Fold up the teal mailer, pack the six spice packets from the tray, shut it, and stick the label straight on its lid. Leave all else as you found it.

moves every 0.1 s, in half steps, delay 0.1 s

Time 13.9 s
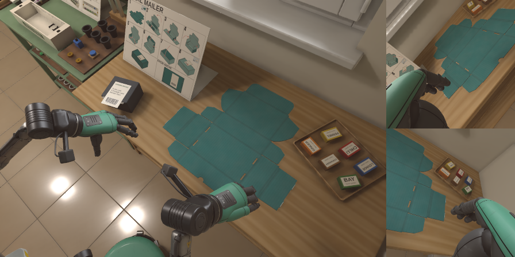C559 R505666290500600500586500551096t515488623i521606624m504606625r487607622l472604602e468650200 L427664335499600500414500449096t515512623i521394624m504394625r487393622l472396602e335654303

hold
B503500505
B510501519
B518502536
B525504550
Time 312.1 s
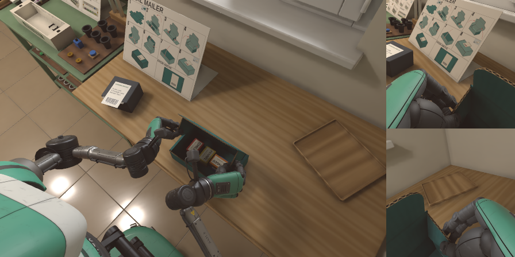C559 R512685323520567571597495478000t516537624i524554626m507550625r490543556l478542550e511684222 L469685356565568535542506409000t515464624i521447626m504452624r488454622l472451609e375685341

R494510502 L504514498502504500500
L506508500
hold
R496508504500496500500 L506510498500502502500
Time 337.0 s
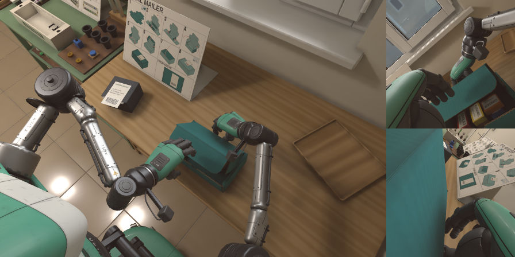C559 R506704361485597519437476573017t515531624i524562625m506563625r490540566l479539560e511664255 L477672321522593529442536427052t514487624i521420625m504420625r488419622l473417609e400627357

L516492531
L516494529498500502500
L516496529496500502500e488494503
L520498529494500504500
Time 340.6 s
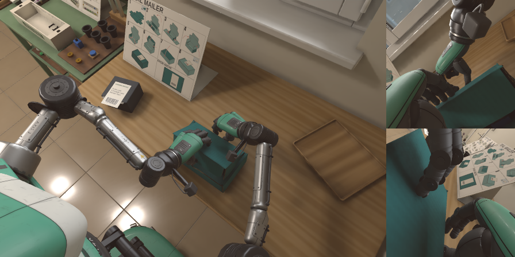C559 R506704360485597519437476573017t515531624i524562625m506563625r490540566l479539560e511664255 L487691337521594527441534427051t515486625i521420625m504420625r488419622l473417609e396636358

L496516496511500489500t500498499
L496514496511500491500
L498514496510500493500
L498514498510500493500t501498500
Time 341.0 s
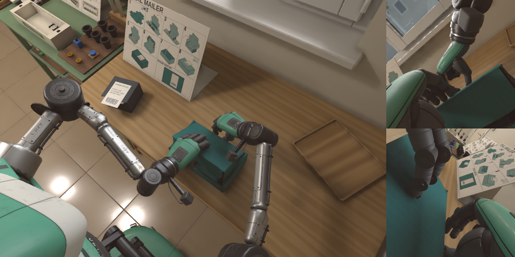C559 R506704360485597519437476573017t515531624i524562625m506563625r490540566l479539560e511664255 L486693336528590535444544430051t515486624i520420625m504419625r488419622l473417609e398638358

L498512498508500493500
L498510498506500496500t501498501i501501501
Lm501501500
Li501502500
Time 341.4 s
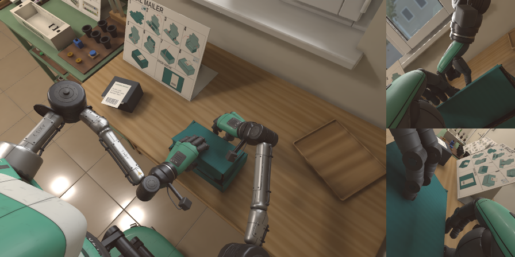C559 R506704360485597519437476573017t515531624i524562625m506563625r490540566l479539560e511664255 L486695335531587539446550433052t515486624i521419626m504419625r488419622l473417609e399641357

hold
Lt500499500
hold
L500506500504500498500
L500508500506500494500
L500510500506500494500
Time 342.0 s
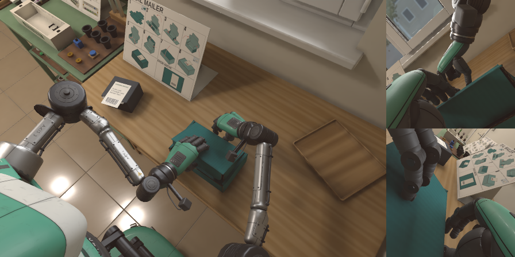C559 R506704360485597519437476573017t515531624i524562625m506563625r490540566l479539560e511664255 L485695335532586540446551433052t515487624i521420625m504420625r488419622l473417609e399641357

L500508500506498496500
Li499501500
hold
L500502502m499501500
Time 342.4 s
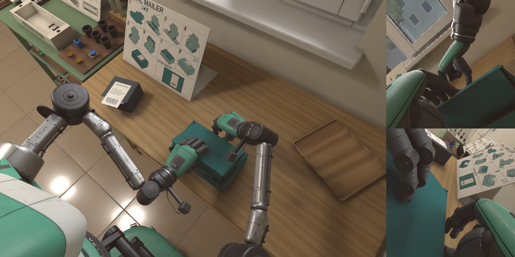C559 R506704360485597519437476573017t515531624i524562625m506563625r490540566l479539560e511664255 L485697335535583543448555435052t515487624i521420625m504420625r488419622l473417609e400643357

hold
Lt499509500i500501500m501500500
Lt498506501i500501500m501500500
Lt498507501i500501500
Lt497503501i499500500
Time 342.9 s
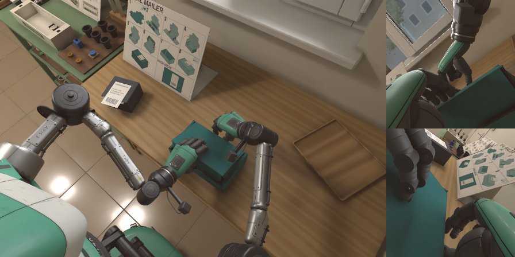C559 R506704360485597519437476573017t515531624i524562625m506563625r490540566l479539560e511664255 L485697335535583543448555435056t514492625i521420625m505420625r488419622l473417609e400643357

Lt496505500i500499500
Lt495508500
Lt495512499i501500500
Lt494517497
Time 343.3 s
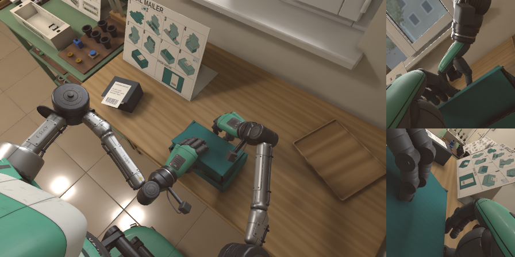C559 R506704360485597519437476573017t515531624i524562625m506563625r490540566l479539560e511664255 L486696335535583543449555435057t513492626i521420625m505420625r488419622l473417609e400643357

Lt493519495
Lt493519495
Lt493519494
Lt493519493
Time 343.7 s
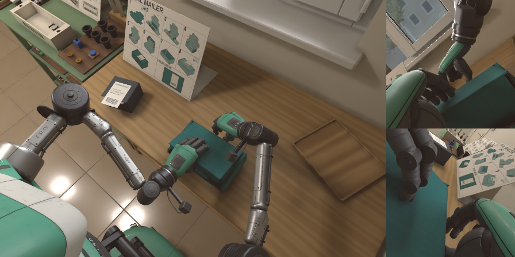C559 R506704360485597519437476573017t515531624i524562625m506563625r490540566l479539560e511664255 L486696335535583543449555434068t510502625i521420625m505420625r488419622l473417609e400642357

Lt494519492
Lt500502499
Lt504500500
Lt505500500
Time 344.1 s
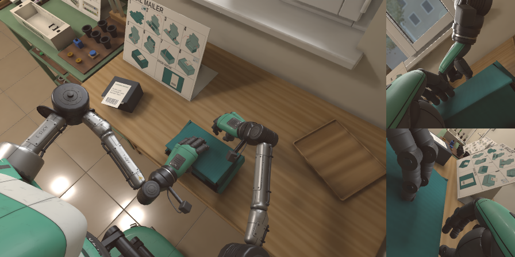C559 R506704360485597519437476573017t515531624i524562625m506563625r490540566l479539560e511664255 L486696335535583543449555434074t506509622i521419625m505419625r488419622l473417609e400642357

Lt504503499
Lt503504499
Lt503502500
Lt503501500
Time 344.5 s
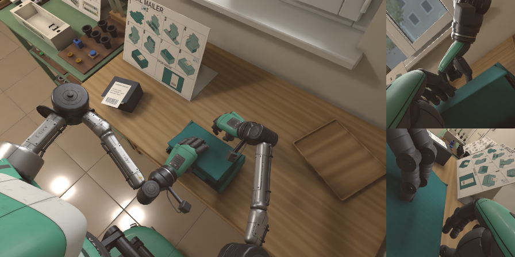C559 R506704361485597519437476573017t515531624i524562625m506563625r490540566l479539560e511664256 L485696336534584543448555434069t509504623i521420625m505419625r488419622l473417609e400642357

Lt503500500
Lt503501499
Lt503501500
Lt503500500
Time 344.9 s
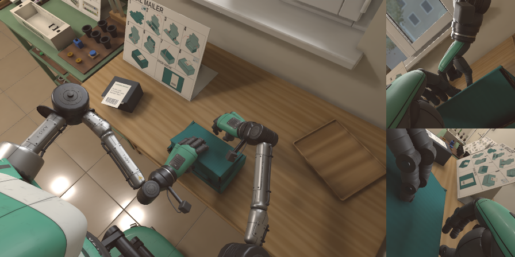C559 R506704361485597519437476573017t515531624i524562625m506563625r490540566l479539560e511664255 L485697336534583543448555435064t510499623i521420625m505420625r488419622l473417609e400642357

Lt503499500
Lt503498500
Lt503498500
L502500498498502500500t503497500
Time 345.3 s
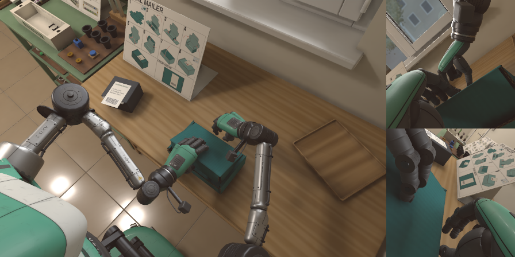C559 R506704361485597519437476573017t515531624i524562625m506563625r490540566l479539560e511664255 L485697336534583543448555435063t511497623i521419625m505419625r488419622l473417609e400643357

L500498500494504504500t503498500e492486505
L498494502489506509500t502499500
L498492502485504513500i500502500m500502500
L500492502481502517500
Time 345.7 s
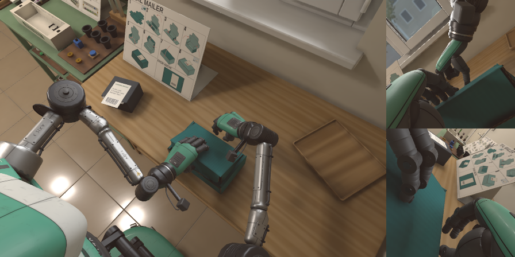C559 R506704360485597519437476573017t515531624i524562625m506563625r490540566l479539560e511664255 L485696335532587537444549433062t513496623i521419625m505419625r488419622l473417609e398640358

L500490502479500520500
L500490500477500520500
L500492498475500520500e492482505
L498494498475500520500e496482502
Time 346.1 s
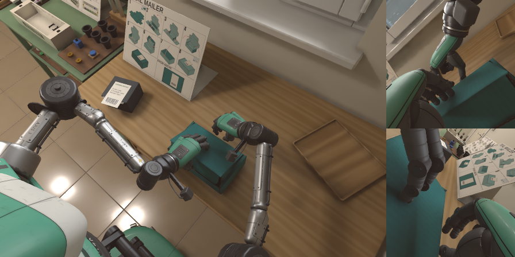C559 R506704361485597519437476573017t515531624i524562625m506563625r490540566l479539560e511664255 L485695335519596523438529427062t513495623i521419625m505418625r488419622l473417609e395638359

L498498496479500518500m500503500
L498502496483500513500
L496506496487500511500
L496508496491500509500
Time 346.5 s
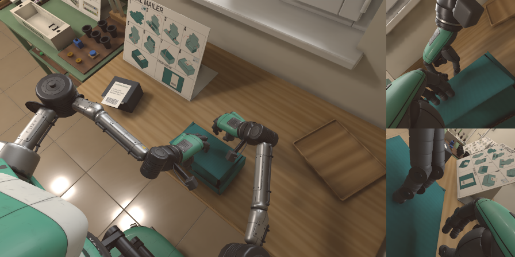C559 R506704361485597519437476573017t515531624i524562625m506563625r490540566l479539560e512664255 L484694334507599509436511424061t513495623i521420625m505418626r488419622l473417609e395635359

hold
hold
hold
L498508498
L498514496500502500500
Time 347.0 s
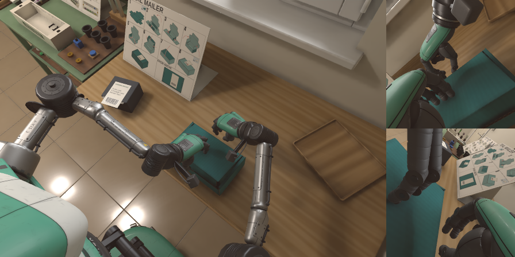C559 R506704361485597519437476573017t515531624i524562625m506563625r490540566l479539560e512664255 L484695334505600506435508424061t513495623i521420625m505418626r488419622l473417609e395635359

L498516496m500503500
L498516498498500502500
L498514498
L500512500498500502500
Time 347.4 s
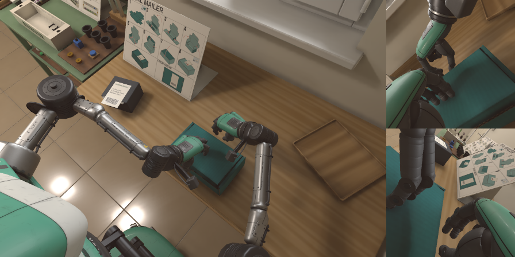C559 R506704361485597519437476573017t515531624i524562625m506563625r490540566l479539560e511664255 L483697333504600505435507424061t513495623i521420625m505418626r488419622l473417609e395637359

L500508500
hold
hold
L500506498496500502500
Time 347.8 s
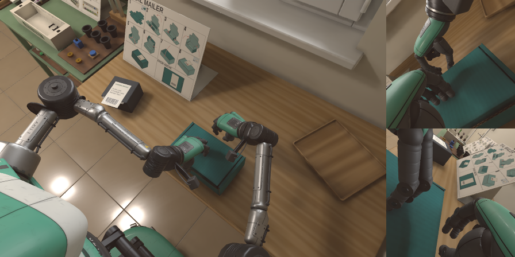C559 R506704361485597519437476573017t515531624i524562625m506563625r490540566l479539560e511664255 L483698333504600505435506424061t513495623i521421625m505419625r488419622l473417609e395637359

L500510498494500504500
L500510500494500504500
L498508498
L498506498
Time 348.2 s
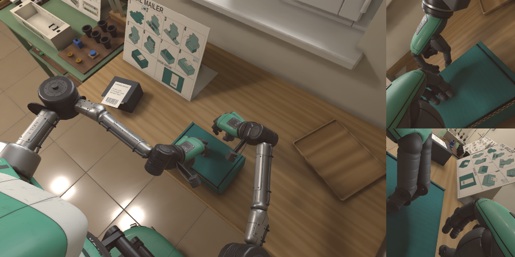C559 R506704361485597519437476573017t515531624i524562625m506563625r490540566l479539560e512664255 L483700333501600501435502424060t513495623i521421625m505419625r488419622l473417609e395638359

hold
hold
R500498500 L500502500
R500488500e490494503 L500492500e496516496
R502470500e479486508 L500476498e487528491
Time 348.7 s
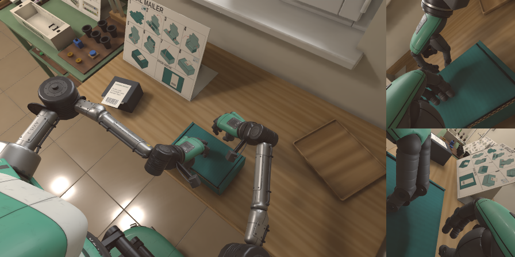C559 R506704361485597519437476573017t515531624i524562625m506563625r490540566l479539560e512664255 L483700333501600501435502424061t513495623i521420625m505419625r488419622l473417609e395638359

R500452500e471472510 L500456500e485526483
R498446498e469464510 L498446498e484520479
R498448500e471458508 L498450498e486508479
R500462500500500500500e475458508 L500460500e490498479
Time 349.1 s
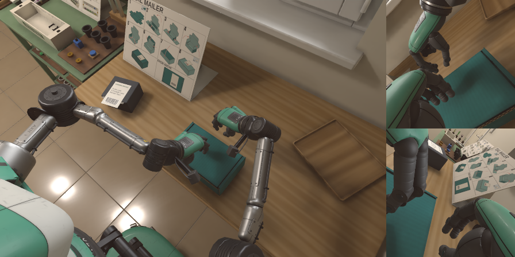C559 R506694361484597519437476573017t515531624i524562625m506563625r490540566l479539560e506659257 L483691333501600501435502424060t513495623i521420625m505421625r488419622l473417609e392643356

R500466500e476456506 L502466500e491494481
R500464500e479454508 L502464500e490492479
R500462500e479452508 L500462500e492494479
R500464500e479452510 L498464500500500500500e492496477
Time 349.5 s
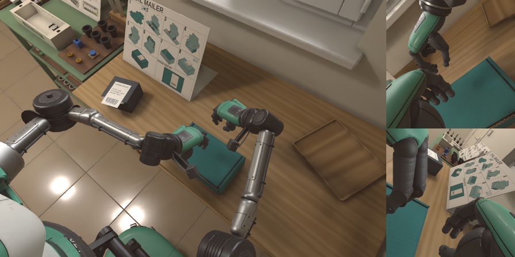C559 R506685361484597519437475573017t515531624i524562625m506563625r490540566l479539560e501649259 L483682333501600502435502424060t513495623i521420625m505421625r488419622l473417609e390642351

R500468500e477452510 L500466500e492502473
R498476500e475452512 L500476500e492506469
Re479468510 L500490500498500500500e494520468
L500500498e498522480
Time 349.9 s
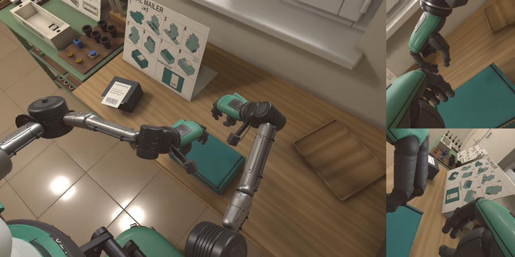C559 R506678361484597519437475573017t515531624i524562625m506563625r490540566l479539560e496638261 L483675333501600502435502424060t513495623i521420625m505421625r488419622l473417609e389642346

R500504500498500500500
hold
hold
hold
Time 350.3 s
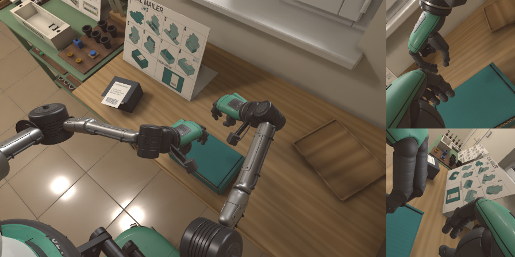C559 R506679361484597518437476573017t515531624i524562625m506563625r490540566l479539560e495637262 L483676333501600501435501424059t513495623i521420625m505421625r488419622l473417609e388645343

Lt500501500i500497501m500499500
Lt500506501i501489502m500493501r500509498l501504500
Lt501512501i502481500m501484501r501528483l503524495
Lt502514500i502480498m501478500r502540459l506542476
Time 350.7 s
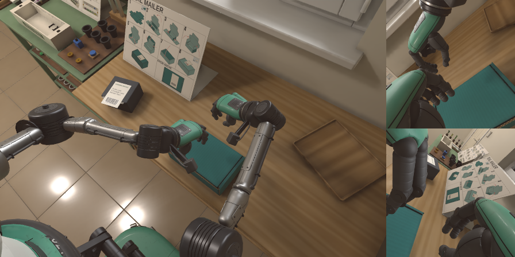C559 R506679361484597518437476573017t515531624i524562625m506563625r490540566l479539560e495637262 L483675333501600501435501424064t513497624i521416627m505419626r488421621l473418609e388645343

Lt502511499i502486498m501480499r502530453l505537460
Li501492498r501512466l502519460
Lm501495499r501501487l500503475
Lt500501500r500500497l501500492
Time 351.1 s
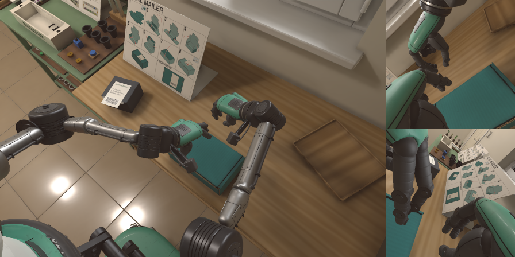C559 R506679361484597518437476573017t515531624i524562625m506563625r490540566l479539560e495637262 L483675333501600501435501424096t515511623i524396625m506395626r490461573l479462571e388645343

Lr500500498l501500498
Lr500499496l500499497
R502500498t500501500i500498500m500499500 L498500502t500498500i500501500m500502500l500499497
R506500479t500505500i500495500m500496500 L479500516508498495500t500493501i500507500m500507500
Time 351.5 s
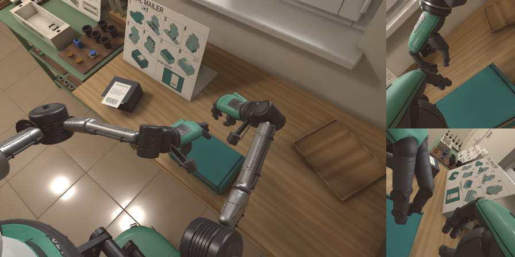C559 R506679361484597518437476573017t515531624i524562625m506563625r490540566l479539560e495637262 L483675333501600501435501424096t515513623i524396625m506394625r490460569l479462562e388645343

R511500455498502498500i500495500 L454502532515496489500t500488501i500511500m500512500r500500499
R512500441t500504500i500495500m500495500 L441502541519494487500t500486501m500512500
R511500439498500498500t500504500i500495500m500495500 L439502543519494487500t500489500i500509499m500512500
R514500441498500498500t500504500i500495500m500495500 L439504543519494487500t500492500i500512500m500512500
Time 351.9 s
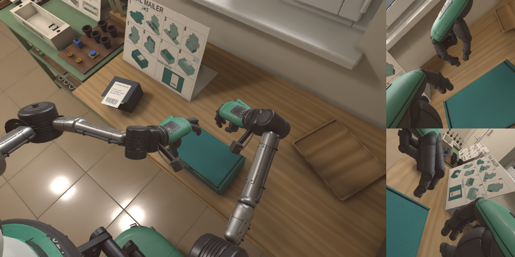C559 R508679353485597517437477574008t515535624i524557626m506559625r490540566l479539560e498645254 L475676339507599510437513423080t515501624i524407625m506405625r490460566l479461560e377645345

R516502441496502498500t500504500i500495500m500495500 L441506543519494487500t500491500i500513500m500512500
R516502441496502498500t500504500m500495500 L441504545519494487500t500488500i500512500m500512500e418482502
R516502441496500498500t500504500 L441504545519496487500t500488500i500512500m500512500e418476500
R514502441498500498500t500502499i500497499m500499499 L441504543519496485500t500489500i500505500m500510500e419476494
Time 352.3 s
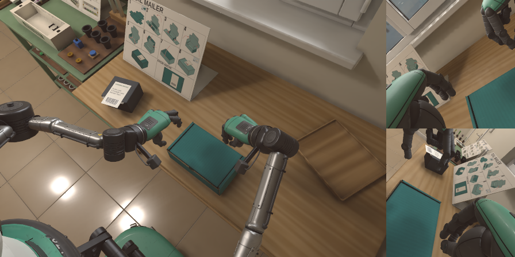C559 R512679339488598516438480576000t515540624i524552626m506552625r490540566l479539560e501652242 L463676349517595525442530424053t515489624i524422625m506420625r490460566l479461560e359643346

R514502443496502498500t500508497i499495498m500497498r500500499l500500499 L439504543519494485500t500492500i500505500m500505500e425476488
R509500461t501514495i498492497m500493497r500500497l500500497 L441502543521494486500t500498500m500503500e429472487
R503500486t502516494i497492497m500492497 L441504545521494486500t500497500e435470485
Rt501507498i499497499m500497499r500500497l501500497 L439508543519494487500i500502500m500503500e441468484
